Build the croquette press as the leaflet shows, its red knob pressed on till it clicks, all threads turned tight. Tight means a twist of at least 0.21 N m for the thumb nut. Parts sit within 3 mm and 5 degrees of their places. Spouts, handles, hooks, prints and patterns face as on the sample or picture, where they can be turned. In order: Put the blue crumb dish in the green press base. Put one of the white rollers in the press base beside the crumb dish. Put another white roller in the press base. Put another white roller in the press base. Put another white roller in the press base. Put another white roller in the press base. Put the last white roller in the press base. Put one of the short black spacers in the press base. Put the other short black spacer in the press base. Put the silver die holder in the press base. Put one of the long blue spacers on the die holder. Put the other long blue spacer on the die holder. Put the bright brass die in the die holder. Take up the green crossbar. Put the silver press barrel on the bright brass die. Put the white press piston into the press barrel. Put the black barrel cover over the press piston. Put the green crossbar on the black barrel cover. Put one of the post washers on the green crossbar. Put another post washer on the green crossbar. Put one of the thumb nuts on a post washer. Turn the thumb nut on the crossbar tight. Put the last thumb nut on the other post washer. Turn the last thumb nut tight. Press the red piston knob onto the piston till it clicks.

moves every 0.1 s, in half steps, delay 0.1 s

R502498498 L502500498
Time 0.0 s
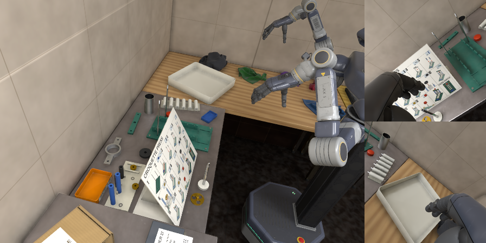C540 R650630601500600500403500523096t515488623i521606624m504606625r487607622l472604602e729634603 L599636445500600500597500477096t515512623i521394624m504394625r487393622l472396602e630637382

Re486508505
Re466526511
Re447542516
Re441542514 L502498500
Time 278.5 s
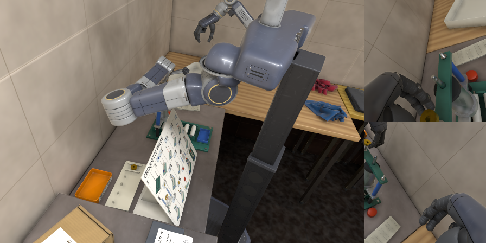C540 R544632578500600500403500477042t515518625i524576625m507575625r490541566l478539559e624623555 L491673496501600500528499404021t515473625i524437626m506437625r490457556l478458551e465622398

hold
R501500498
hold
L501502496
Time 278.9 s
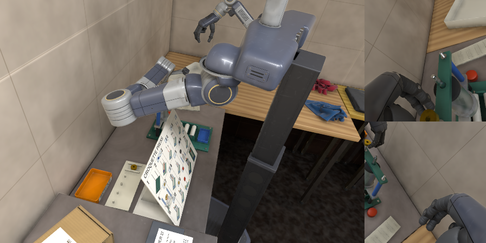C540 R544632578500600500403500477042t515518625i524576625m507575625r490541566l478539559e624623555 L491674496501600500528499404021t515473625i524437626m506437625r490457556l478458551e465622398

L501510496
L501512496
L500510497
L500510497
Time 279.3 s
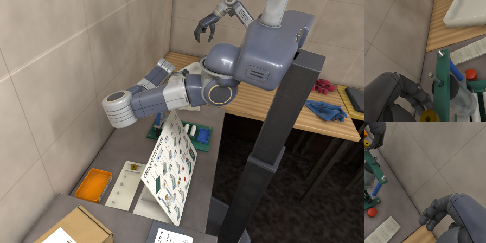C540 R544632578500600500403500477042t515518625i524576625m507575625r490541566l478539559e624623555 L491676496501600500528499404021t515473625i524437626m506437625r490457556l478458551e466624398

L500510497
hold
hold
hold
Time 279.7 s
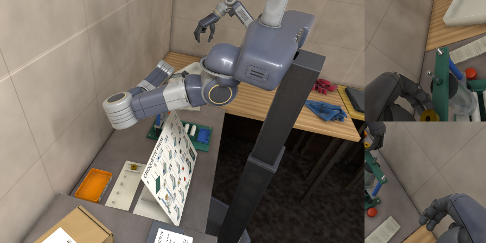C540 R544632578500600500403500477042t515518625i524576625m507575625r490541566l478539559e624623555 L491677496501600500528499404021t515473625i524437626m506437625r490457556l478458551e466625398

L503500497
hold
L500502497
L500504497
L501508496
L501508496
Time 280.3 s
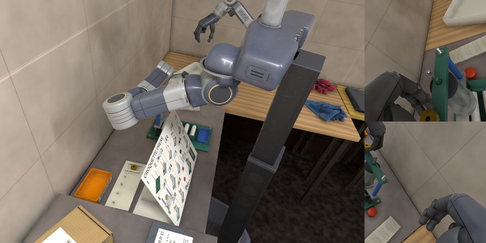C540 R544632578500600500403500477042t515518625i524576625m507575625r490541566l478539559e624623555 L491678496501600500528499404021t515473625i524437626m506437625r490457556l478458551e466626398

L500506497501520498500
L503504497500552500500
L504502495500570500500t501478493m500508497
L503502497498572499500e482442509
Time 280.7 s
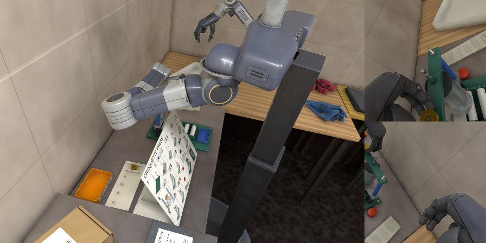C540 R544632578500600500403500477042t515518625i524576625m507575625r490541566l478539559e624623555 L491680496501600499503499400021t515473625i524437626m506437625r490457556l478458551e464619396

L503502497500568500500
L503500497500566500500
L503500497501548498500e502510517
L501500498501522498500
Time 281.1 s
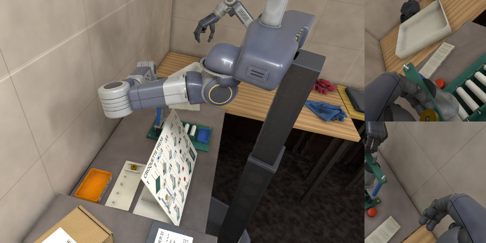C540 R544632578500600500403500477042t515518625i524576625m507575625r490541566l478539559e624623555 L491680496501600498455499411021t515473625i524438626m506437625r490457556l478458551e463616399

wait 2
Lt501480494i498512496m500507498
Lt500491498i499505498m500503499
Lt500501500i500499500m500499500
Lt500502500i500498500m500498500
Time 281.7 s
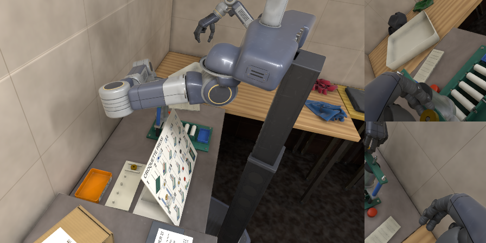C540 R544632578500600500403500477042t515518625i524576625m507575625r490541566l478539559e624623555 L491680496501600499451499413022t515474625i524437626m506437625r490457556l478458551e463616400

Lt500502500i500497500m500497500
Lt500503500i500496500m500496500
L501500496t500508500i500489500m500491500r500502502l500501501
Lt500506500i500491500r500501504l501502505
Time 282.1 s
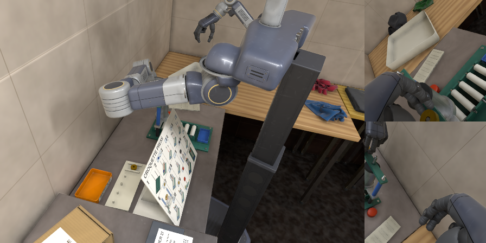C540 R544632578500600500403500477042t515518625i524576625m507575625r490541566l478539559e624623555 L491680496501600498450499413030t515478625i524433626m506432625r490457556l478458551e463616400

Lt500502499r501503505l500501503
Li500499499r500501506l501501505
Lt500499500l501501504
L499498494r500499503
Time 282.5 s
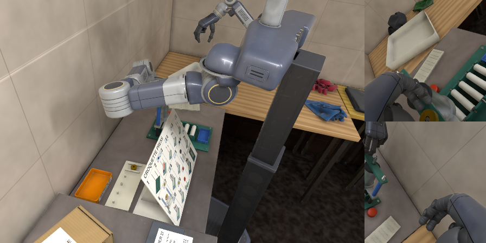C540 R544632578500600500403500477042t515518625i524576625m507575625r490541566l478539559e624623555 L491680496501600498450499413041t515481624i524425625m506426625r490460563l478460556e463616400

L498498490502500501500r500500502l500500502
L495498488m501500500
L494500485502500501500r500500501l500500501
L509500476502498501500
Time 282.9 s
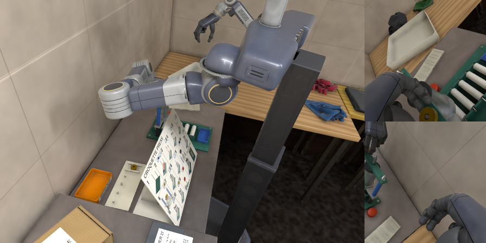C540 R544632578500600500403500477042t515518625i524576625m507575625r490541566l478539559e624623555 L490680494501600499451500413041t515481625i524425625m506426625r490460566l478460559e463616397

L528500466502492501500
L526500459500490500500m500502500
L509498458500490500500e502488463
L488498464500490500500m499504499e503486466
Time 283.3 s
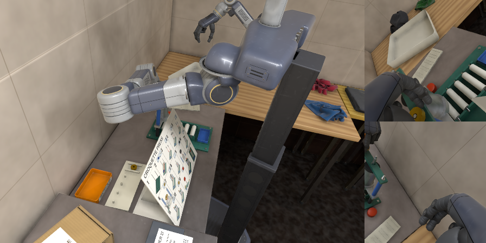C540 R545632578500600500403500477042t515518625i524576625m507575625r490541566l478539559e624623555 L494680487500600500456500410042t515481625i524425625m507423626r490460566l479461559e464615389

L473500470500490500500
L455500491500490500500
L439502514500490500500m499502500
L443502531500488500500
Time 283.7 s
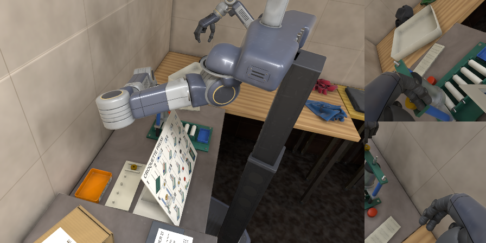C540 R545632577500600500403500477042t515518625i524576625m507575625r490541566l478539559e624623555 L486679484500600500463501407038t515481625i524426625m506430624r490460566l479461559e465615385

L472504537499488502500m499497501
L496502539499490502500i499496501m500498500
L517500535500490500500i500494502e492492538
L539498522500490500500e493486528
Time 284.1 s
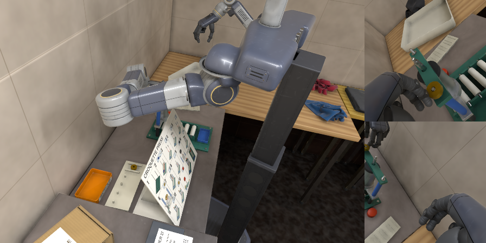C540 R544632578501600500403501477042t515518625i524576625m507575625r490541566l478539559e624623555 L482680491500600500469500405038t515481625i523429625m506427625r490460566l479461559e464614392

L555498506502490501500i501495501e495486519
L566500490500490500500
L562500476500492500500
L541498467500492500500i500502499m501501500
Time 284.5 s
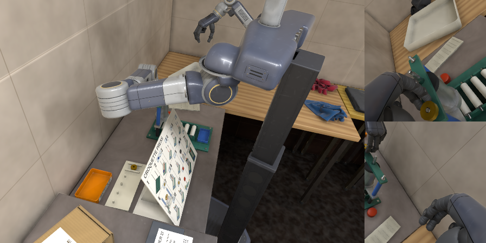C540 R545632578500600500403500477042t515518625i524576625m507575625r490541566l478539559e624623555 L492680492500600500477500403043t515481625i524423626m505423626r490460566l479461559e463612394

L521500460500490500500i500503499m501504500
L498500462500490500500m500505500
L481502466500490500500m500504499
L459502481500490500500m499504499
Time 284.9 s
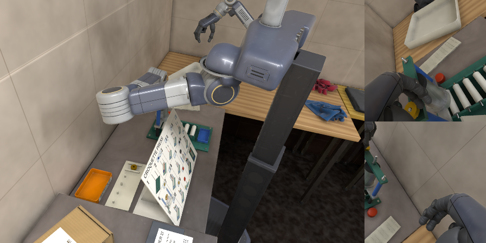C540 R545632578500600500403500477042t515518625i524576625m507575625r490541566l478539559e624623555 L496680484500600500485500401041t515481625i524425625m508425626r490460566l479461559e465613386

L434502497500488500500e499480489
L430502515499488502500m498499500e495484506
L458504528498488499500m499496501
L486502535500488500500i500496501m500498501
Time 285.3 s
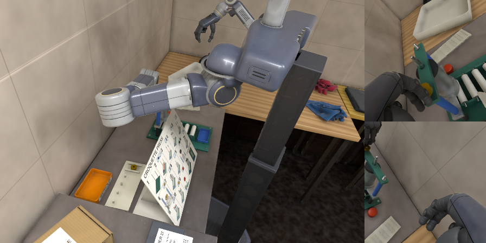C540 R544632578501600500403501477042t515518625i524576625m507575625r490541566l478539559e624623555 L484680486501600500493500400037t515481625i524431624m506428625r490460566l479461559e464612386

L506500536499490502500i500494501m500498501
L531498528499490502500i501493501
L551498520500490500500i501494501
L565498507501492498500
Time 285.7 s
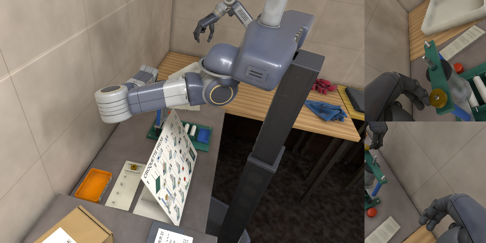C540 R544632578501600500403500477042t515518625i524576625m507575625r490541566l478539559e624623555 L486680492500600500500500400041t515481625i523424626m506426626r490460566l479461559e464615392

L565500494500492500500
L548500480500490500500i500503500
L531500469500490500500m500505499e506516484
L508500462500490500500m500505499e504504470
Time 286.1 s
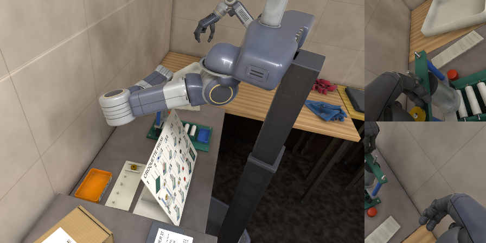C540 R545632578500600500403500477042t515518625i524576625m507575625r490541566l478539559e624623555 L498680490500600500508500400043t515481625i524424626m507423626r490460566l479461559e465621393

L491500461500492500500i500501499m500505498
L463500469500490500500
L437502479499488502500m499503499
L432504498499488502500
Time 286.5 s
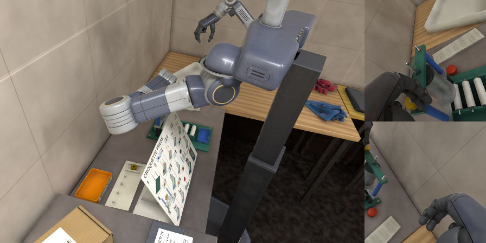C540 R545632578500600500403500477042t515518625i524576625m507575625r490541566l478539559e624623555 L492680483500600500515500401038t515481625i524426625m507430623r490460566l479461559e467619384

L455504517498490499500m499497502
L477502530500490500500i500496501m499497501
L498500537500488500500i500494501m500498501e494510542
L522500536500490500500
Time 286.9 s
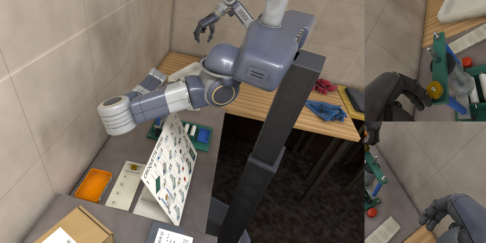C540 R544632578501600500403501477042t515518625i524576625m507575625r490541566l478539559e624623555 L485681487500600500522500403038t515481625i523429625m506427625r490460566l479461559e466620388

L541498532500492500500i501494501
L543498520500494500500
L525498508
Li500502500
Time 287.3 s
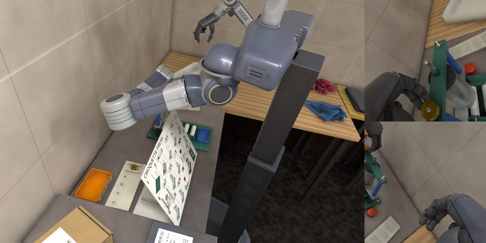C540 R544632578500600500403500477042t515518625i524576625m507575625r490541566l478539559e624623555 L492681493500600500528500404042t515481625i524422626m506425626r490460566l479461559e466624396

Li500503500
hold
hold
L525498498m500501499
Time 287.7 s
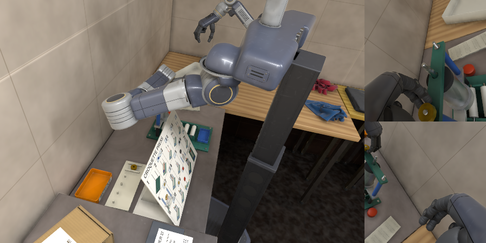C540 R544632578500600500403500477042t515518625i524576625m507575625r490541566l478539559e624623555 L492680493500600500528500404041t515481625i524425626m506425626r490460566l479461559e466624396

L548498496
L548500483m500503499
L530500468m500506499e503504484
L506500458e501494467
